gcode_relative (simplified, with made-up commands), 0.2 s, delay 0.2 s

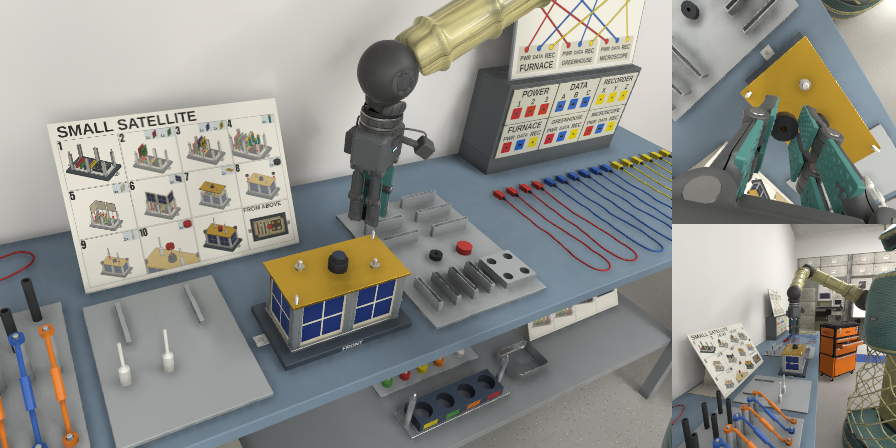R 683 -106 1017, 0 0 -100, -12 99 0, 23. Camera 333 580 1518, 42 -70 -57, -82 -56 9

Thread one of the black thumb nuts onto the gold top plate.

G91 G1 X1.8 Y28.0 Z0.1 A-0.2 B0.1 C8.0 S0.0
